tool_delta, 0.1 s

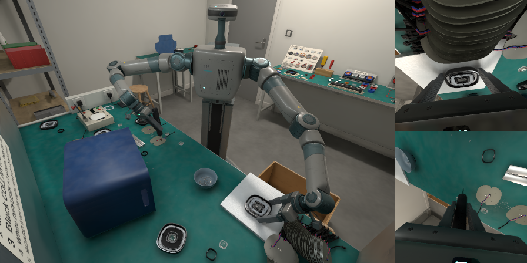R -228 680 1003, 57 82 7, -66 40 64, 34. L 330 791 514, -43 82 38, -67 0 -75, 109. Base. Camera 825, 1 57 82, 100 -2 0

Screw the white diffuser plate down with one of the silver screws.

R523568449493499533490 L500500500500500500491 B500500500
